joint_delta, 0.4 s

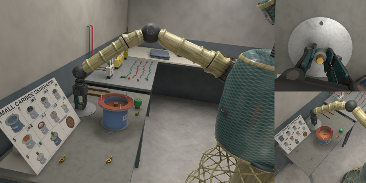R joints 113 19 18 64 -30 -54 109, 947 -345 27, 1 -1 -100, -98 19 -1, 33. Torso joints 566. Camera 698 770 660, -9 -91 -41, -99 5 10

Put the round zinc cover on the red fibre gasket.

R556512515523485455446467 T501
